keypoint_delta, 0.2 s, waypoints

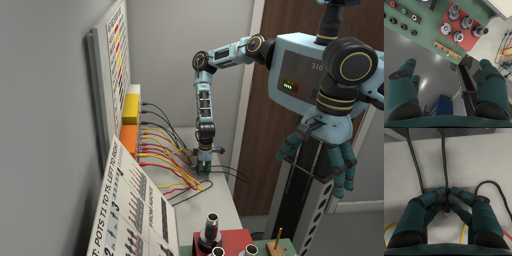R 96 831 1061, 2 100 1, 7 1 -100, 7, tips 19 -11 131, 19 12 131, -19 13 131, -19 -19 132. L 259 342 457, 0 100 0, -60 0 80, 112, tips 19 66 131, 19 -66 131, -19 -66 131, -19 66 131. Base. Camera 1646, 3 49 87, 100 -5 0

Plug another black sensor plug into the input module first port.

R499507501504500495503500504t500500500m500498500r500504500 L498500500501500500501500500 B500500500
